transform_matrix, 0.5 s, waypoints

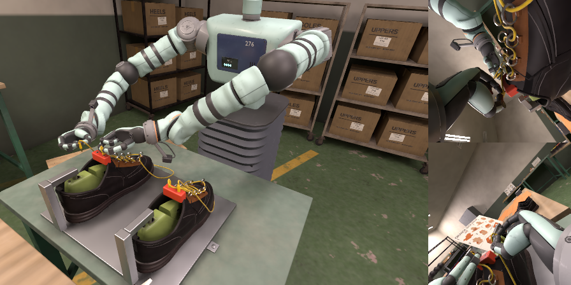R 637 -180 156, 24 96 11, 97 -25 0, 0, tips 15 32 90, 16 44 91, 5 37 53. L 628 -113 158, 98 -10 -16, 10 99 -5, 0, tips 10 -33 90, 16 -44 92, 6 -37 53. Base. Camera 927 361 491, -76 -41 -50, -50 86 6
right matrix: -0.027 0.969 0.244 0.637 -0.103 -0.245 0.964 -0.180 0.994 0.001 0.106 0.156; gripper: 0.000; thumb: 0.015 0.032 0.090; index: 0.016 0.044 0.091; middle: 0.005 0.037 0.053
left matrix: -0.167 0.097 0.981 0.628 -0.034 0.994 -0.104 -0.113 -0.985 -0.051 -0.163 0.158; gripper: 0.000; thumb: 0.010 -0.033 0.090; index: 0.016 -0.044 0.092; middle: 0.006 -0.037 0.053
base: 0.000 0.000 0.000

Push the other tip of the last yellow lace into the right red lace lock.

right matrix: -0.027 0.969 0.244 0.637 -0.102 -0.245 0.964 -0.180 0.994 0.001 0.106 0.156; thumb: 0.017 0.042 0.084; index: 0.018 0.035 0.085; middle: 0.005 0.037 0.054
left matrix: -0.165 0.097 0.982 0.629 -0.032 0.994 -0.103 -0.113 -0.986 -0.048 -0.161 0.173; gripper: 0.007; thumb: 0.015 -0.026 0.090; index: 0.015 -0.054 0.092; middle: 0.006 -0.036 0.061
